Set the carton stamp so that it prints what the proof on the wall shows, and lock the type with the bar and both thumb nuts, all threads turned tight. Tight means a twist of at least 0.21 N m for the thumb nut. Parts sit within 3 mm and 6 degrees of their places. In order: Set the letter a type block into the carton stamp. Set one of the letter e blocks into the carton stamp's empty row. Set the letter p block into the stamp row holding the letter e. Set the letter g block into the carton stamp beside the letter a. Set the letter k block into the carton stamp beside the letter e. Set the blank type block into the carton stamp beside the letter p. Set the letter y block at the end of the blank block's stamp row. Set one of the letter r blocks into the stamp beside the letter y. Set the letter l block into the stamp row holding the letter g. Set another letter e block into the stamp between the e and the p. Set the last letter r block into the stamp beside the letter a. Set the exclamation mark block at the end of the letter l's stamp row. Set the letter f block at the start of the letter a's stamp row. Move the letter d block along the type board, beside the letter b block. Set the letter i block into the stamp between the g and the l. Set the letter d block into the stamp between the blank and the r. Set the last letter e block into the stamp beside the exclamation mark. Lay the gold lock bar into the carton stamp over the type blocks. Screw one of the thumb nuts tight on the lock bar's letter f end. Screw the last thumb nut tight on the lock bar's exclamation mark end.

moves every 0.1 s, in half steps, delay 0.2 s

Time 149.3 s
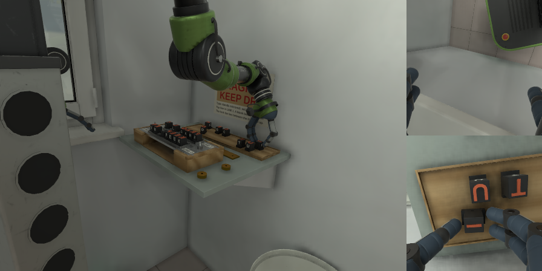C518 R552568450497600503435496576028t500477646i512522647m488524646e495499390 L394565427524594525434534433126t500575645i512426647m488426647e333478369

Rt500505500i500495500m500496500
R499498498t500500499i500499500m500496501
R499492498m500496500
R499474498t500499499i500500499m500495500
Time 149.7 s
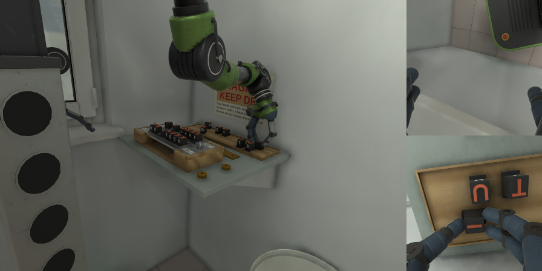C518 R552568450497600503435496576020t500481646i512518647m488519646e495499390 L394565427524594525434534433126t500575645i512426647m488426647e333478369

R499450498i500498499m500499499
R493420500500496500500t500504499i500496499m500498499
R480400499500488500500t500506499i500495499m500498499
R450406500500468500500t500505499i500496499
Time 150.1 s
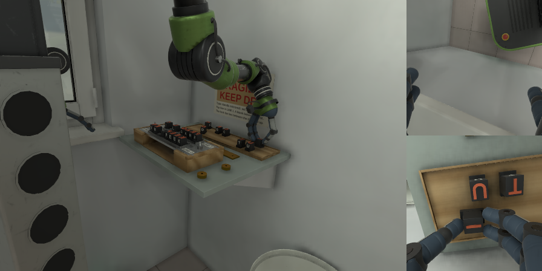C518 R552562450497600503435496576021t500479645i512518647m488517647e495500390 L394565428524594525434534433126t500575645i512426647m488426647e333478369

R415430500500448500500
R389460500498430501500
R376480502498422501500
R371492503499418503500
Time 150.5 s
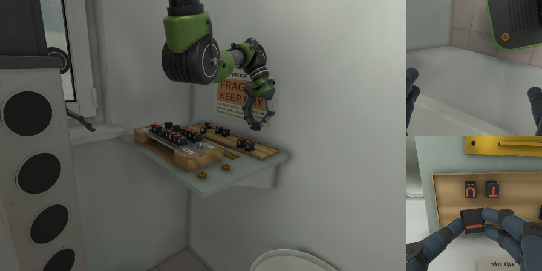C518 R542548451497600503421496561019t500481645i512517647m488517646e488502383 L394565428524594525434534433126t500575645i512426647m488426647e333478369

R371498503501418502500
R373498502501418502500
R371500503501418502500
R371498503499418503500
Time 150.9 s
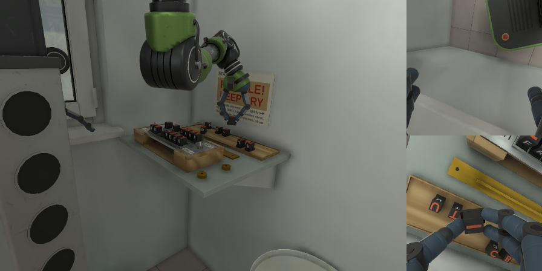C518 R520546451496600500401496516019t500481645i512517647m488517646e481503370 L394565427524594525434534433126t500575645i512426647m488426647e333478369

R371498503499420503500
R374500503499420503500
R380502504502424503500
R401512504502438503500
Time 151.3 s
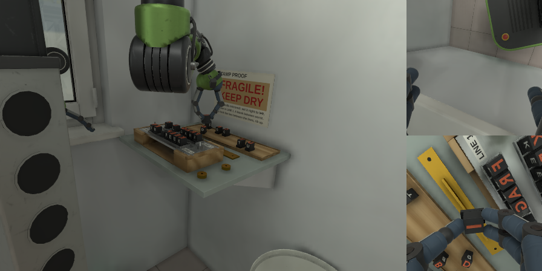C518 R498546452496600498406496467019t500481645i512517647m488517646e481503361 L394565427524594525434534433126t500575645i512426647m488426647e333478369

R431520501499456503500
R462518501499476503500
hold
hold
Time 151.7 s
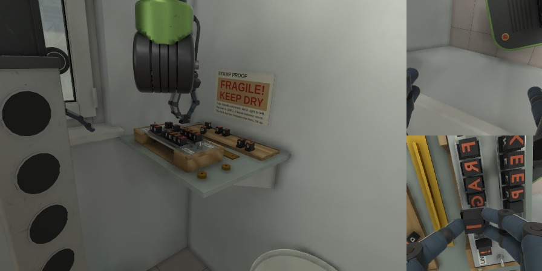C518 R481548452497600496423495436019t500481645i512517647m488517646e482503358 L394565427524594525434534433126t500575645i512426647m488426647e333478369

hold
R502500499
hold
hold
hold
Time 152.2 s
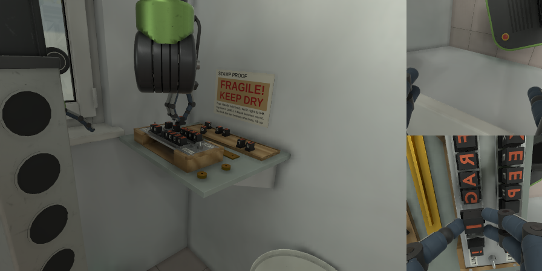C518 R480548452496600496425494435019t500481645i512517647m488517646e482503358 L394565427524594525434534433126t500575645i512426647m488426647e333478369

hold
R502502499
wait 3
R500520500500498500500
R500542500499498503500
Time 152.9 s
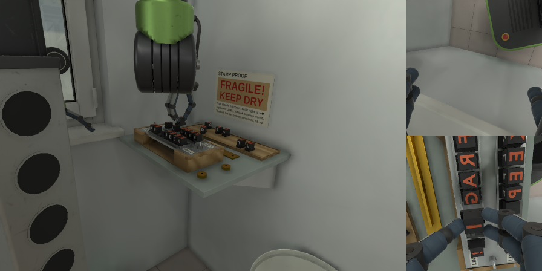C518 R481549452496600496425494435019t500481645i512517647m488517646e482503358 L394565427524594525434534433126t500575645i512426647m488426647e333478369

R500552500
R500544500
R500526500
R499512498
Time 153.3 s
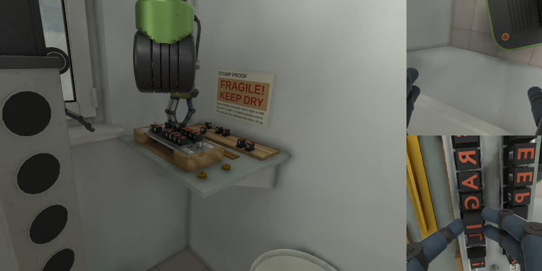C518 R480556452495600496425493434019t500481645i512517647m488517646e482503358 L394565427524594525434534433126t500575645i512426647m488426647e333478369

hold
hold
hold
R502500499t500502499i500498499m500499500
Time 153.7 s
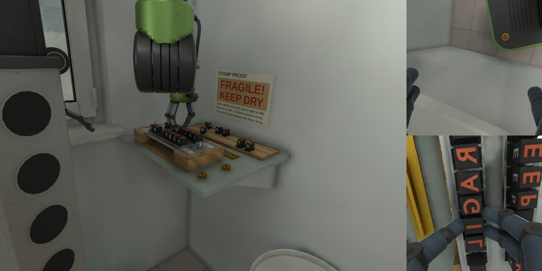C518 R480558452495600496425493434019t500481645i512517647m488517646e482503357 L394565427524594525434534433126t500575645i512426647m488426647e333478369

R502502499t500501500i500499500m500499500
R502500499t500498500i500502500m500502500
R500494500t500497500i500503500m500503500
R500476500t500496500i500504500m500504500
R502458503500498500500t500492500i500509500m500509500
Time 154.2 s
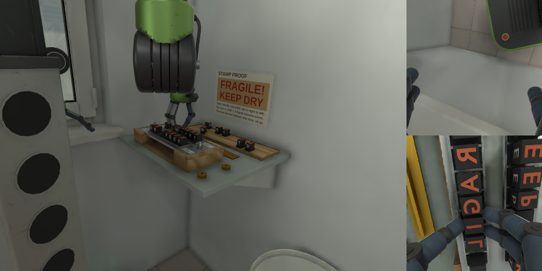C518 R480558452495600496425493434023t500479645i512519647m488519647e482503357 L394565427524594525434534433126t500575645i512426647m488426647e333478369

R513448523500490500500t500490500i500511500m500511500
R527454547500482500500
R543480575502472499500
R554508594502464499500
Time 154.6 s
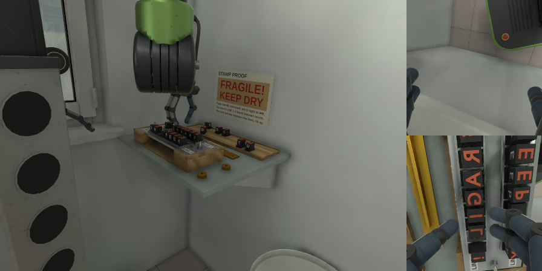C518 R482550455495600496429493430042t500470645i512529647m488529647e482503361 L394565427524594525434534433126t500575645i512426647m488426647e333478369

R561526604501460497500
R563532607503458498500
R562532605503458498500
R560532602503460498500
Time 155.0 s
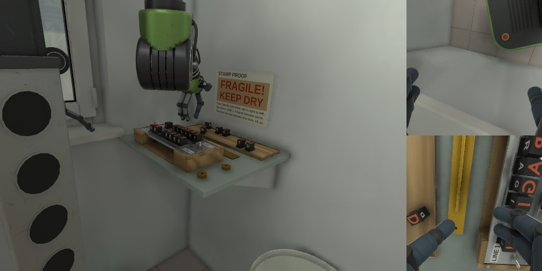C518 R492553473497600495446494416046t500468645i512531647m488531647e481503375 L394565427524594525434534433126t500575645i512426647m488426647e333478369

R550526584503468498500
R538520563503476498500
R522512536503486501500
hold
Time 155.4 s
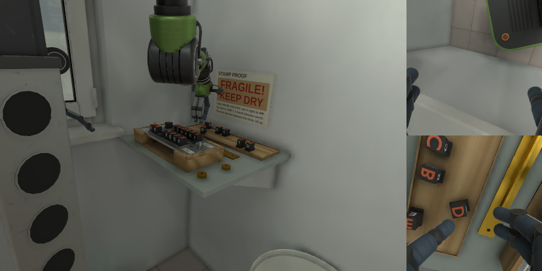C518 R501558489499600495465495407046t500468645i512531647m488531647e484501389 L394565428524594525434534433126t500575645i512426647m488426647e333478369

hold
R499498498502500499500
hold
hold
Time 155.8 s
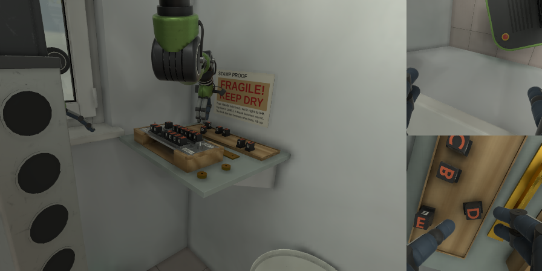C518 R502559491498600496467496406046t500468645i512531647m488531647e484500391 L394565427524594525434534433126t500575645i512426647m488426647e333478369

R499518498t500504500i500495500m500496500
R500536500m500495500
R502550499500498500500t500505500i500494500m500495500
R502548499t500505500i500494500m500495500
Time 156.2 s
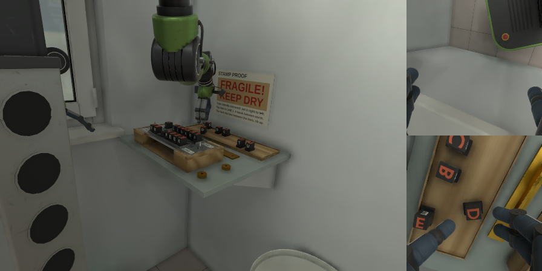C518 R502561491499600496467496406041t500470645i512528647m488528647e484500391 L394565428524594525434534433126t500575645i512426647m488426647e333478369

R501532497t500504500i500495500m500495500
Rt500504500i500495500m500495500
Rt500504500i500494500m500495500
Rt500504500i500495500m500495500
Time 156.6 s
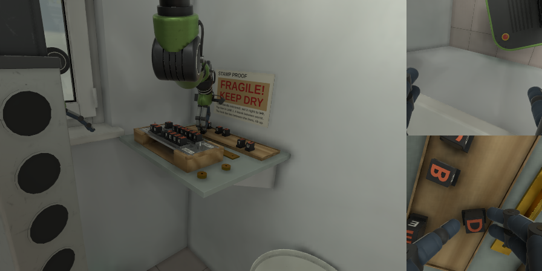C518 R502568491499600496468496405030t500475645i512522647m488523647e484500392 L394565428524594525434534433126t500575645i512426647m488426647e333478369

R501500497t500504500i500494500m500495500
Rt500504500i500494500m500495500
R502498499t500504500i500494500m500495500
R500492500t500501500i500498500m500499500
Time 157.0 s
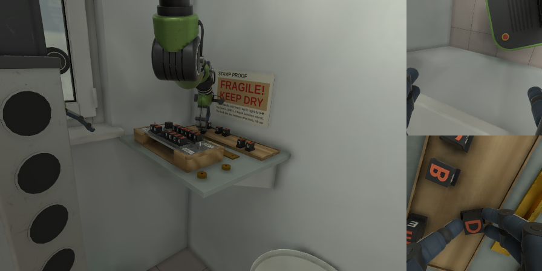C518 R502568491499600496468496405021t500479645i512517647m488518647e484500392 L394565427524594525434534433126t500575645i512426647m488426647e333478369

R500476500t500504498i500497498m500497498
R499454498
R496424493500502500500t500506498i500495498m500496499
R489402483500504500500
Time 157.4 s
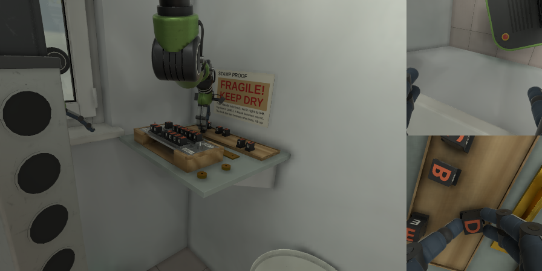C518 R502565491499600496468496405020t500480645i512516647m488517647e484500392 L394565428524594525434534433126t500575645i512426647m488426647e333478369

R470406463500512500500
R451424439498520501500
R432456418498528501500
R424478409498532501500
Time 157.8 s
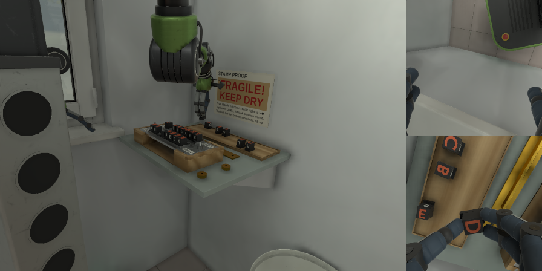C518 R498549486499600496463496407019t500480645i512516647m488517647e483502386 L394565428524594525434534433126t500575645i512426647m488426647e333478369

R420492404498532501500
R420496404498532501500
R422498403498532501500
R420500404498532501500
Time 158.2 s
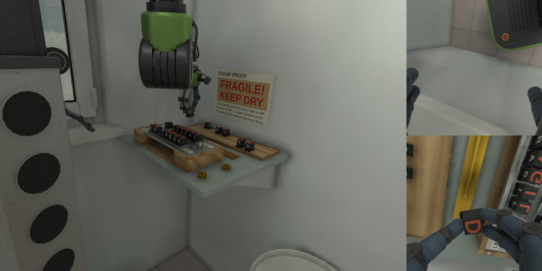C518 R484546470498600497446496416019t500480645i512516647m488517647e480503372 L394565427524594525434534433126t500575645i512426647m488426647e333478369

R423500405498532501500
R425502411498532501500
R441510427498526501500
R458518449498518501500
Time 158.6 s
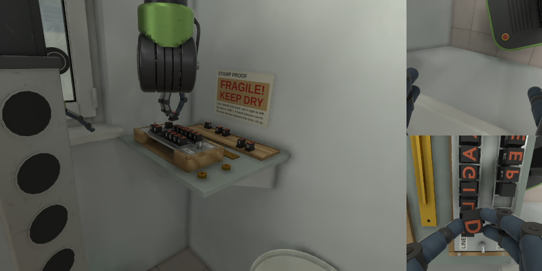C518 R470546453497600497430496428019t500480645i512516647m488517647e483503360 L394565427524594525434534433126t500575645i512426647m488426647e333478369

R479518473
hold
hold
R500500500498500501500
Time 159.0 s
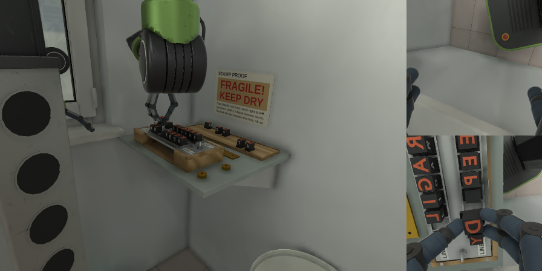C518 R465549446496600497425495434019t500480645i512516647m488517647e485502357 L394565427524594525434534433126t500575645i512426647m488426647e333478369

hold
hold
R499522498500504500500
R499542498500508500500
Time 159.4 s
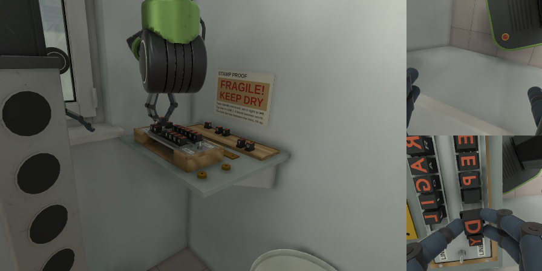C518 R465549447496600496425494434019t500480645i512516647m488517647e485503357 L394565427524594525434534433126t500575645i512426647m488426647e333478369

R499552498498508501500
R500544500500506500500
R500528500
Rt500505499m500495498
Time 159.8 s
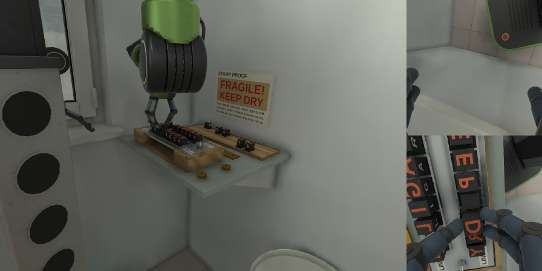C518 R465556446496600496422494438019t500480645i512516647m488517647e485503358 L394565427524594525434534433126t500575645i512426647m488426647e333478369

hold
hold
R502500499t500504499i500496499m500497499
R502502499t500501500i500499500m500499500
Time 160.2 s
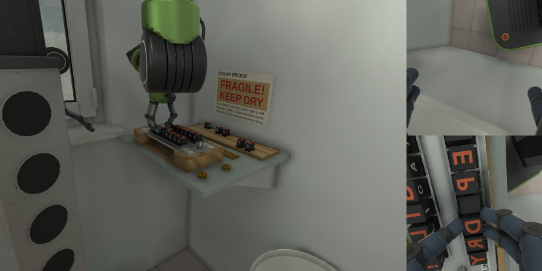C518 R464558446496600496422494438019t500480645i512516647m488516647e485503358 L394565427524594525434534433126t500575645i512426647m488426647e333478369

R502500499t500499500i500501500m500501500
R502494499t500498500i500502500m500502500
R502478499t500497500i500504500m500503500
R502458503t500496500i500505500m500505500
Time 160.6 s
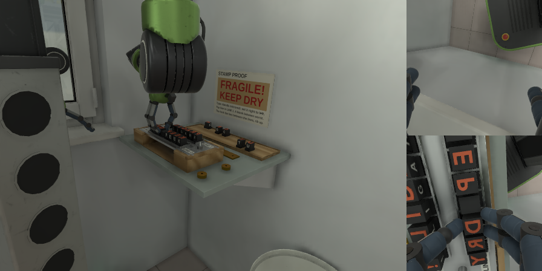C518 R465558446496600496422494438022t500479646i512517647m488518647e485503357 L394565427524594525434534433126t500575645i512426647m488426647e333478369

R513446520502500499500t500490500i500513500m500512500
R527446540503498498500t500492500
R545470566505496494500
R558496586508494490500i500503500
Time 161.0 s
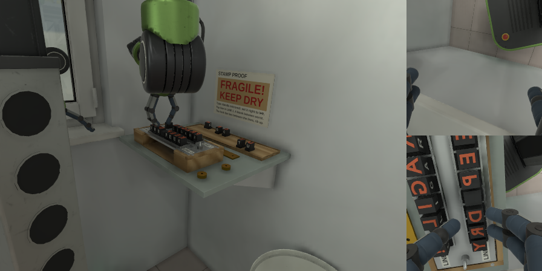C518 R467550449496600497422495438039t500471646i512527647m488527647e484503359 L394565427524594525434534433126t500575645i512426647m488426647e333478369

R566514598509492489500m500501500
R569520601509492489500
R569522601509492489500
R569522601511492488500
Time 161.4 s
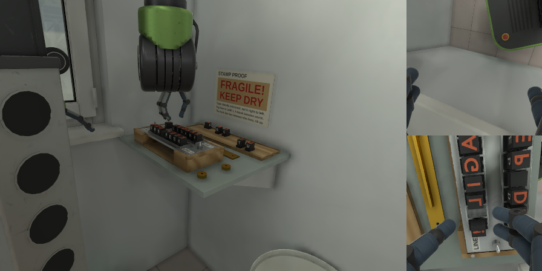C518 R477550465502600501425502434044t500469646i512530647m488530647e481503369 L394565427524594525434534433126t500575645i512426647m488426647e333478369

R569522601512492489500
R569520601512492489500
R569520601512492489500
R569520601512492489500
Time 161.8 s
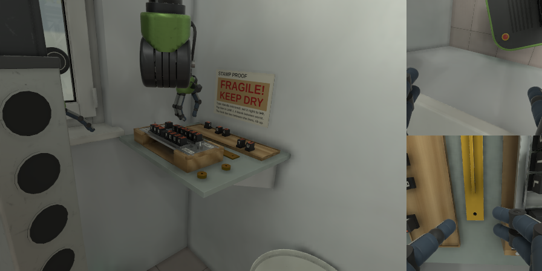C518 R489554483508599507428511431044t500469646i512530647m488530647e480502381 L394565427524594525434534433126t500575645i512426647m488426647e333478369

R567522599512492489500
R564520594510492490500
R554518579509492492500
R540512560508494494500
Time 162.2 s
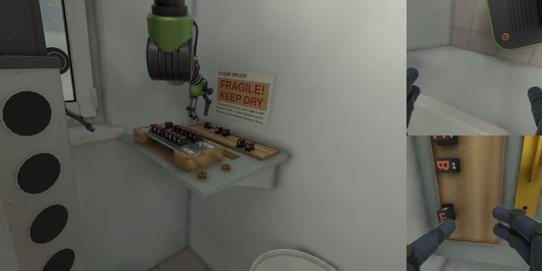C518 R501558501513598514432519429044t500469646i512530647m488530647e481499395 L394565428524594525434534433126t500575645i512426647m488426647e333478369

R522506533
hold
R503500501502500499500
hold
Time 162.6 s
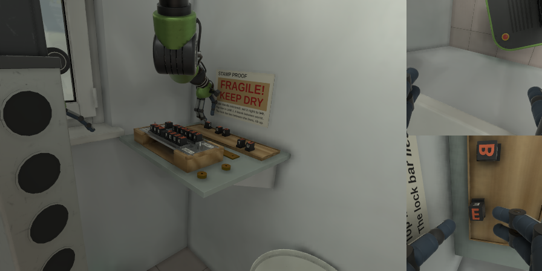C518 R506560509515597517435523428044t500469646i512530647m488530647e482497402 L394565428524594525434534433126t500575645i512426647m488426647e333478369

hold
R499518498t500504500i500494500m500495500
R499536498t500505500m500494500
R501548497t500505500i500493500
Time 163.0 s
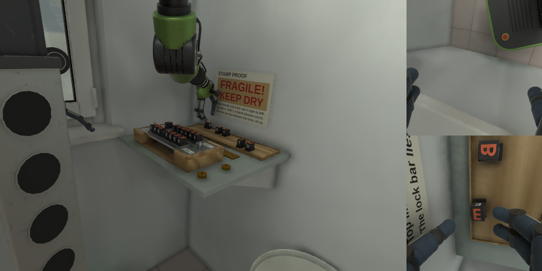C518 R506560509516597517435524428043t500469646i512529647m488530647e482497402 L394565428524594525434534433126t500575645i512426647m488426647e333478369

R501546497t500505500i500493499m500494500
R501532497t500505500i500493499m500494500
Rt500505500i500494500m500494500
Rt500505500i500495500m500494500
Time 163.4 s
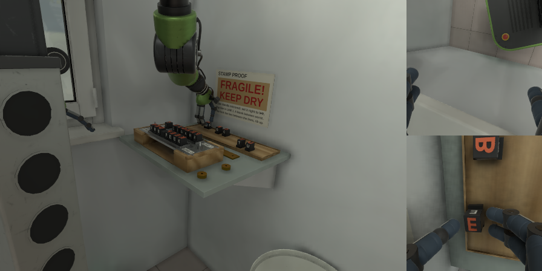C518 R506568509516597517435523428029t500476646i512521647m488522647e482497403 L394565428524594525434534433126t500575645i512426647m488426647e333478369

Rt500505500i500495500m500494500
Rt500505500i500494500m500494500
Rt500501500i500499500m500494500
R501498497500502500500t500503499i500497499m500497499
